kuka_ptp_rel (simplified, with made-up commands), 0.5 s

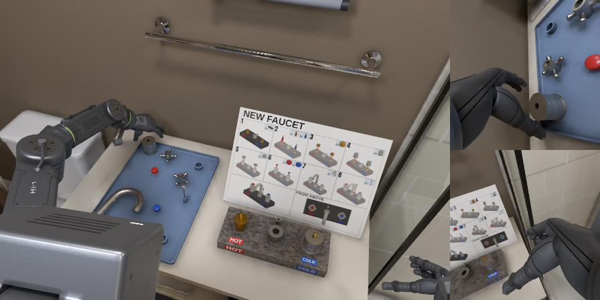R joints 10 76 -1 123 79 -54 76, 487 -275 262, 16 74 -66, 92 -35 -18, 81, tips 13 -10 103, 18 89 104, 3 90 105, -11 90 102, -24 88 86. L joints 78 58 -102 44 135 -38 -83, 619 536 74, 23 27 -94, -77 63 0, 76, tips 12 5 105, 20 -83 106, 5 -83 106, -8 -34 56, -18 -33 50. Torso joints 760. Base. Camera 69 -142 885, 58 38 -72, 56 -83 1

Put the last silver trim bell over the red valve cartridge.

R: PTP_REL {A1 -0.07, A2 0.02, A3 0.06, A4 0.01, A5 0.01, A6 0.02, A7 0.00}
L: PTP_REL {A1 -4.45, A2 -1.91, A3 2.89, A4 -3.38, A5 2.03, A6 1.03, A7 -3.85}
L: GRIP(59.1)
L: SET_thumb({thumb_x 0.7, thumb_y -6.1, thumb_z -0.3})
L: SET_index({index_x -0.1, index_y 8.4, index_z -0.8})
L: SET_middle({middle_x 0.0, middle_y 9.4, middle_z -0.8})
L: SET_ring({ring_x 1.0, ring_y 0.0, ring_z 0.0})
L: SET_little({little_x 0.5, little_y 1.0, little_z 0.6})
